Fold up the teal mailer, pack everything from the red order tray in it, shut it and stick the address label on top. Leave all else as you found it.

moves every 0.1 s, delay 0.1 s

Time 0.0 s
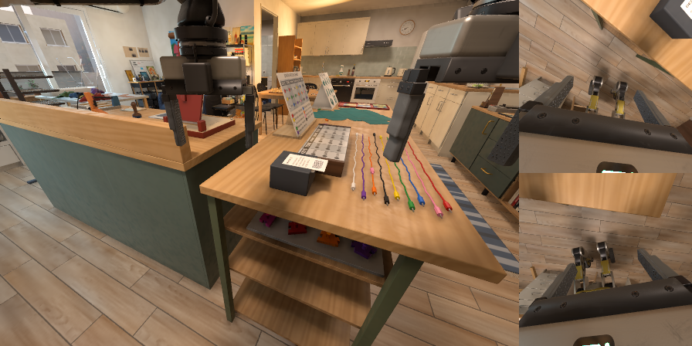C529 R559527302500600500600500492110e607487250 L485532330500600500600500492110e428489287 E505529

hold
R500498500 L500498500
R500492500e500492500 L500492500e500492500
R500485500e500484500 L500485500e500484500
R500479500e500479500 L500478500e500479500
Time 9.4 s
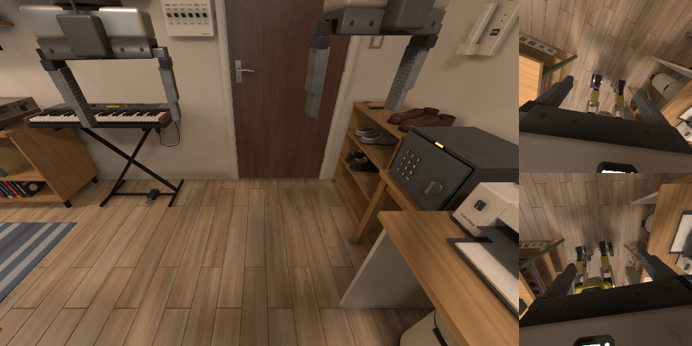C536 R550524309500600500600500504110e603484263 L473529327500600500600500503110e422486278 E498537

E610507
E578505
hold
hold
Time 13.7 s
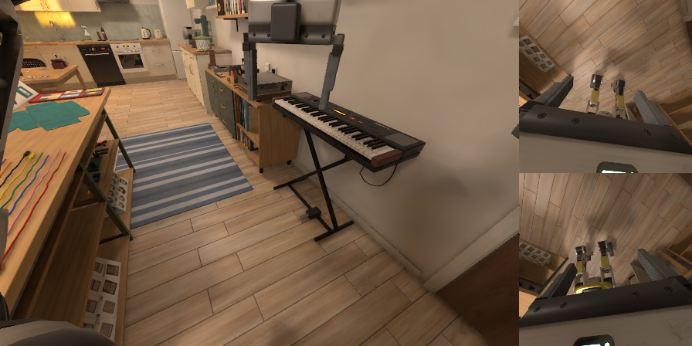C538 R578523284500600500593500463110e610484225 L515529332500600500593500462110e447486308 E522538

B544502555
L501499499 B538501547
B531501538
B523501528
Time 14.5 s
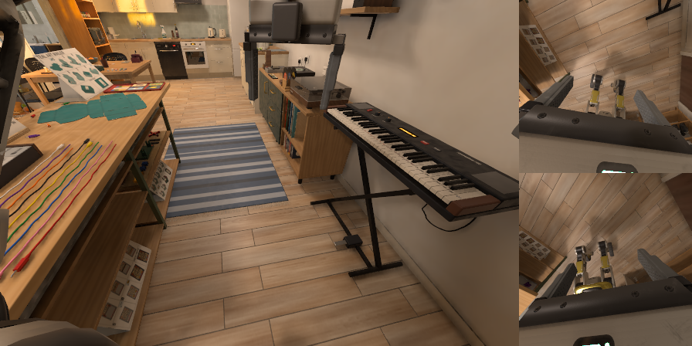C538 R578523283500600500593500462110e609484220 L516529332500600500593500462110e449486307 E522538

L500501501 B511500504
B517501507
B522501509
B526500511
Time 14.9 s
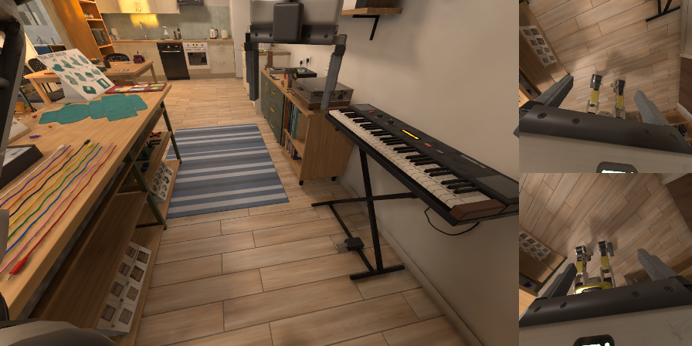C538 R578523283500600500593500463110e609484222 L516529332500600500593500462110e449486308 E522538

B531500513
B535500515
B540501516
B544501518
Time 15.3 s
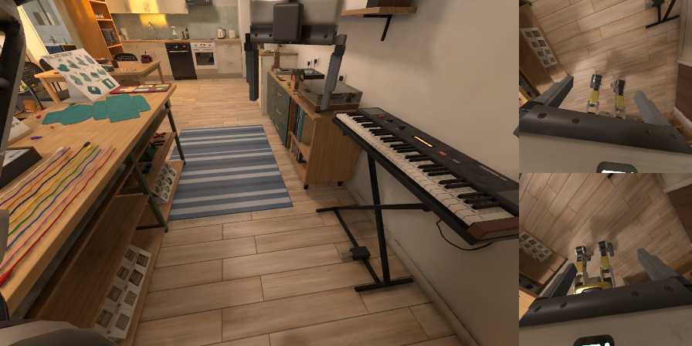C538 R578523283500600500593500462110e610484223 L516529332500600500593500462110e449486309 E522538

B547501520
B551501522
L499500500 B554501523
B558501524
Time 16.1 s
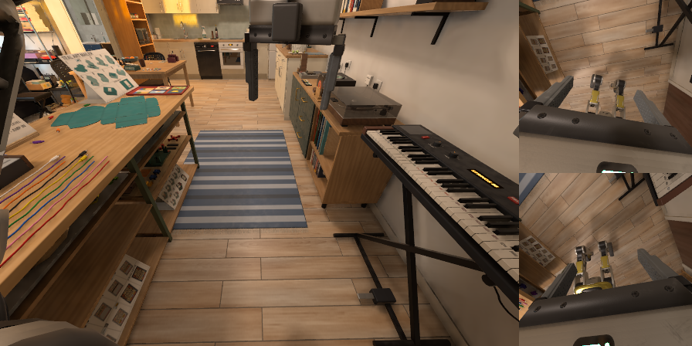C538 R578523283500600500593500463110e610484225 L516529332500600500593500462110e449486310 E522538

B571502529
B572502530
B574502531
B574502531
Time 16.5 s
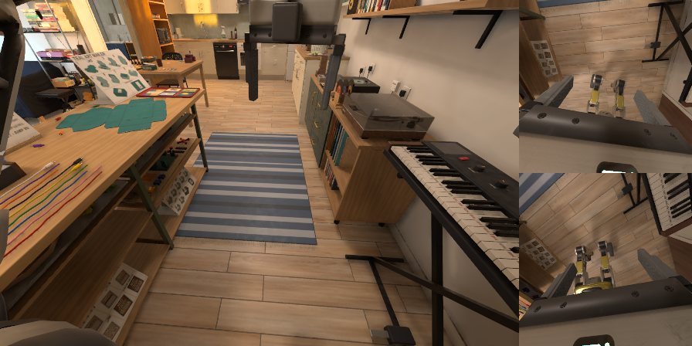C538 R578523283500600500593500463110e610484225 L516529332500600500593500462110e449486310 E522538

B575502531
B575502531
B576502532
B575502532
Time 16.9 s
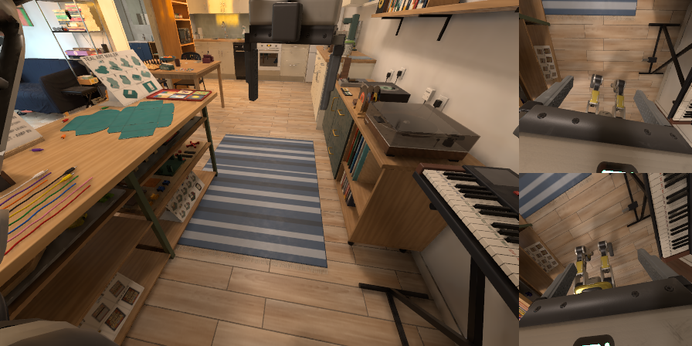C538 R578523283500600500593500463110e610484225 L516529332500600500593500462110e449486310 E522538

B575502531
B574502530
B573502530
B571502530
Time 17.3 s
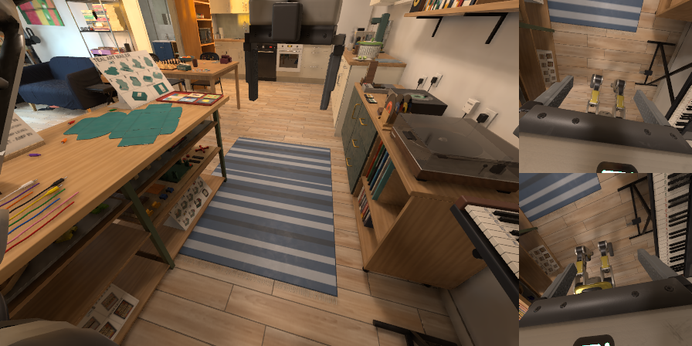C538 R578523283500600500593500463110e610484225 L516529332500600500593500462110e449486310 E522538

B569502529
B566502528
B564502527
B562502526
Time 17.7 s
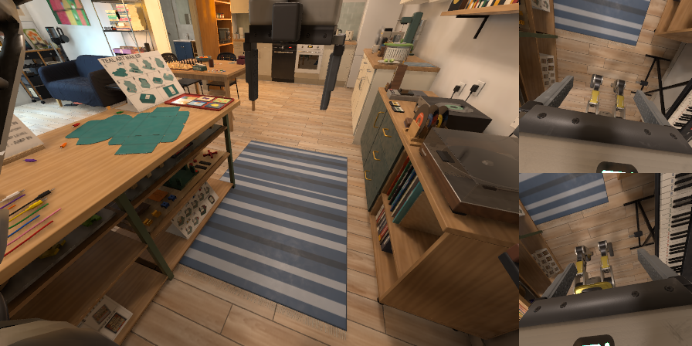C538 R578523283500600500593500463110e609484220 L516529332500600500593500462110e449486307 E522538

B559501524
B555501523
B551501521
B548501520
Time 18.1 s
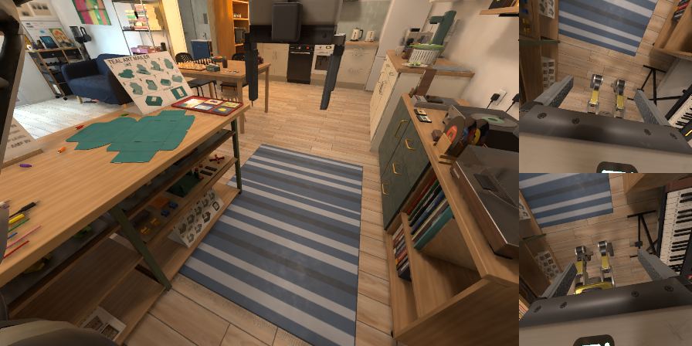C538 R578523283500600500593500463110e610484223 L516529332500600500593500462110e449486309 E522538

B544501519
L501500500 B540500517
R500500499 B536500515
B532500513
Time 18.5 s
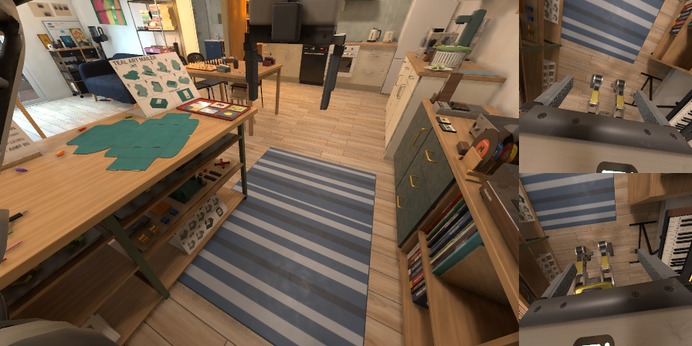C538 R578523283500600500593500462110e610484222 L516529332500600500593500462110e449486309 E522538

B527501511
B522500509
B517500507
L500499499 B512500505
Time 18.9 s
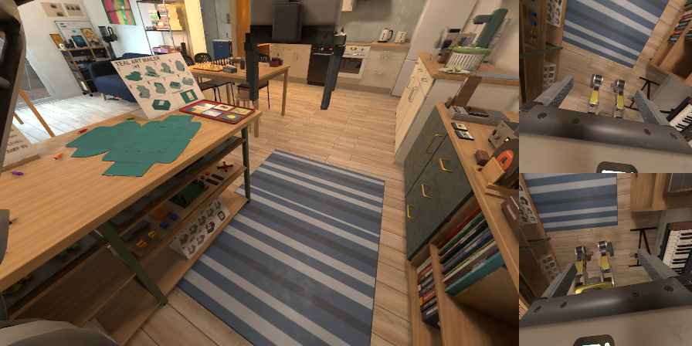C538 R578523283500600500593500462110e609484221 L516529332500600500593500462110e449486308 E522538

B507500503
hold
hold
hold
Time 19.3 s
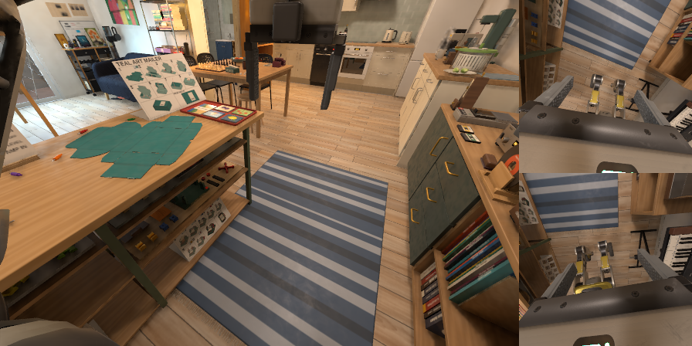C538 R578523283500600500593500462110e609484220 L516529332500600500593500462110e449486307 E522538

hold
hold
B502500501
B508500504
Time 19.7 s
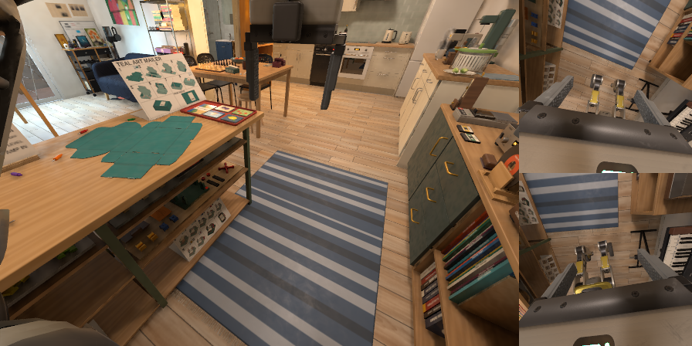C538 R578523283500600500593500463110e609484220 L516529332500600500593500462110e449486307 E522538

B515500508
B524500513
B531500517
B538501520
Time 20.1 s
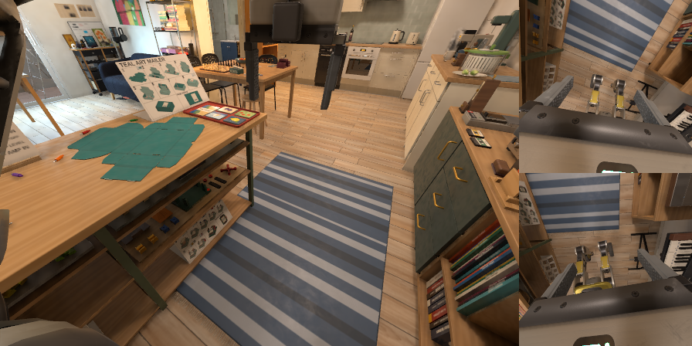C538 R578523283500600500593500462110e609484220 L516529332500600500593500462110e449486307 E522538

B544501523
B551501526
B556502530
B560502532
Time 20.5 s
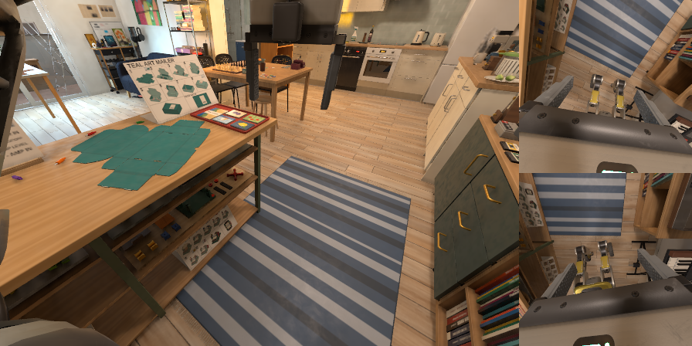C538 R578523283500600500593500462110e608484216 L516529332500600500593500462110e449486305 E522538

R499500501 B564502534
L499500500 B567502536
B570503538
B572503538
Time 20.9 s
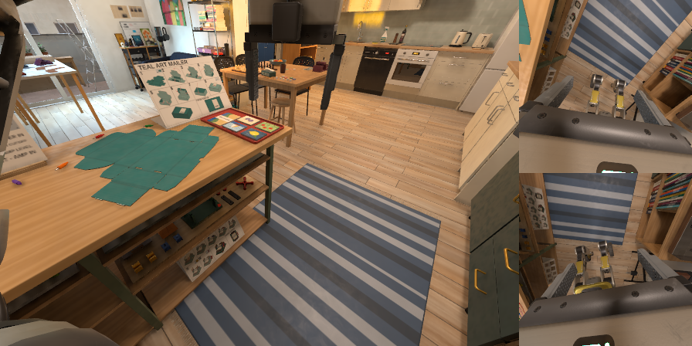C538 R578523283500600500593500463110e609484220 L516529332500600500593500462110e449486307 E522538

B572502538
B572502538
B571502538
B569503537
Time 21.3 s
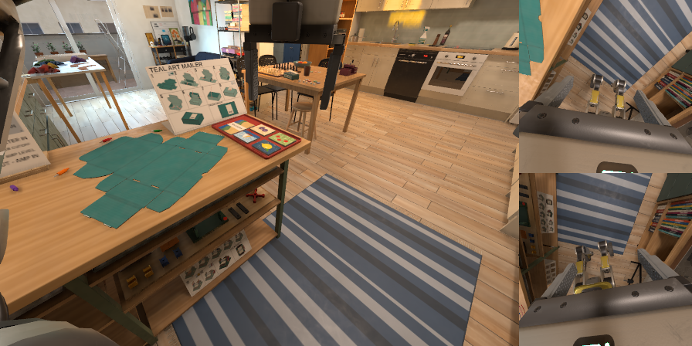C538 R578523283500600500593500463110e609484220 L516529332500600500593500462110e449486307 E522538

B566503536
B562502533
B558501531
B553501528
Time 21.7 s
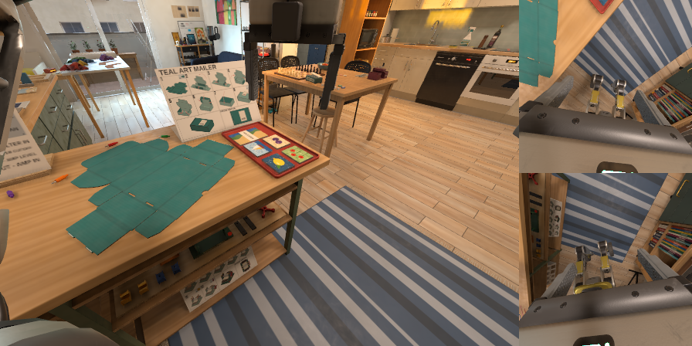C538 R578523283500600500593500463110e609484220 L516529332500600500593500462110e449486307 E522538

B548501526
B542501522
B535501519
L501500499 B528501515
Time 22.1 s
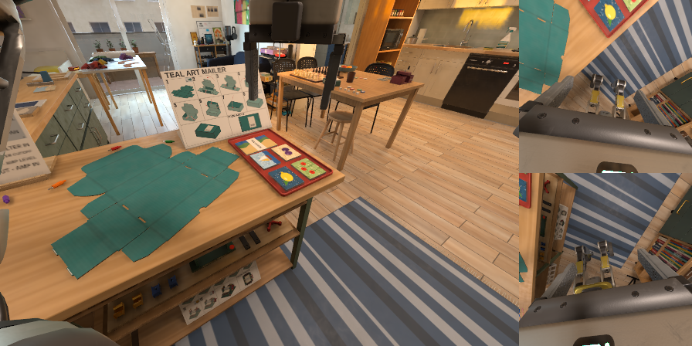C538 R578523283500600500593500463110e609484220 L516529332500600500593500462110e449486307 E522538

B520500511
B513500507
L500499499
B501500505
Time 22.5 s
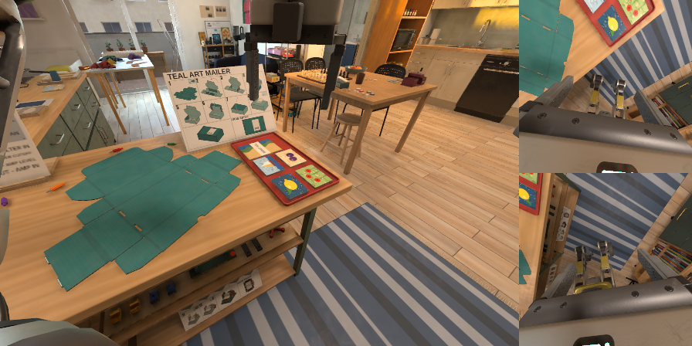C538 R578523283500600500593500463110e609484220 L516529332500600500593500462110e449486307 E522538

B500500512
B502500522
B503500531
L499500501 B504500540
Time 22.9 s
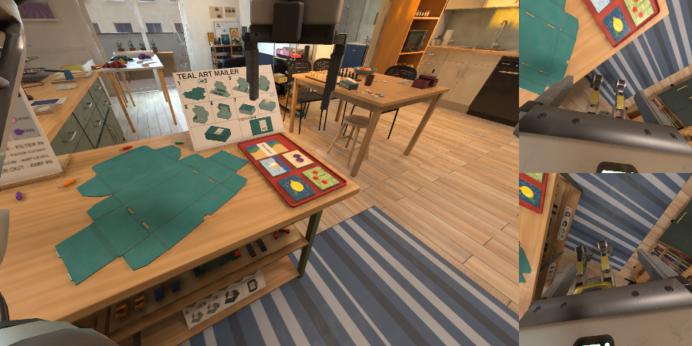C538 R578523283500600500593500463110e609484220 L516529332500600500593500462110e449486307 E522538

B504500548
L499500500 B505500555
R499500501 B505500562
B506500568
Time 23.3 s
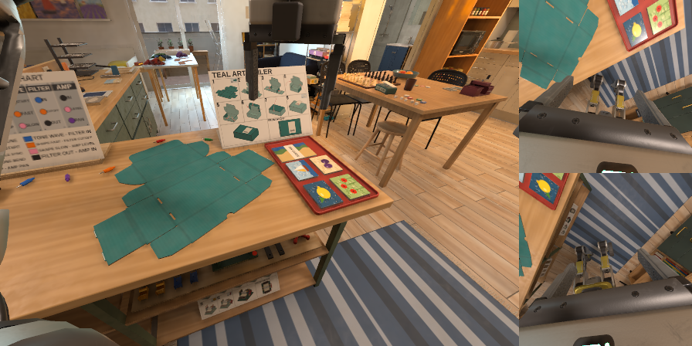C538 R578523283500600500593500463110e609484220 L516529332500600500593500462110e449486307 E522538

L499500500 B506500572
B507501576
B507501579
B507501582
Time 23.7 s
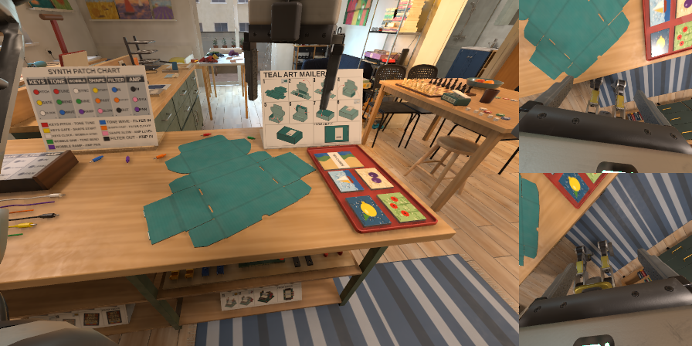C538 R578523284500600500593500463110e609484220 L515529332500600500593500462110e448486307 E522538

B506500582
B506500582
B507500581
B507501579
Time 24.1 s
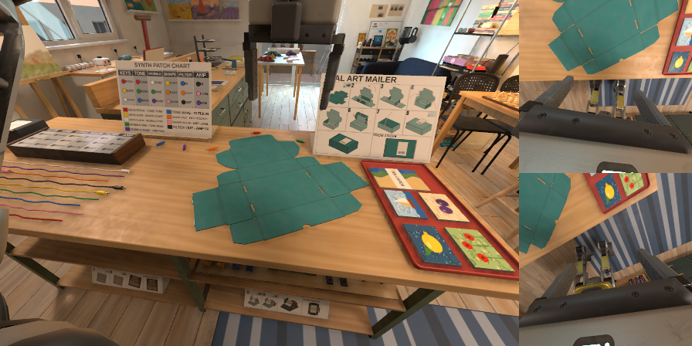C538 R578523284500600500593500462110e609484217 L515529332500600500593500462110e451486309 E522538

B506501575
B506501571
B506500566
B505500560
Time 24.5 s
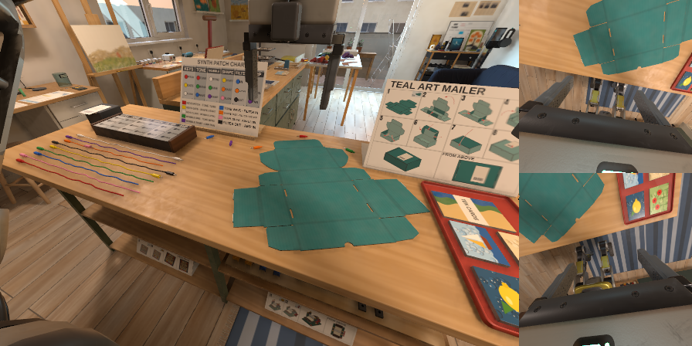C538 R578523284500600500593500462110e609484220 L515529332500600500593500462110e449486307 E522538

B504500553
B504500545
B503500537
R501500500 L501500500 B502500529
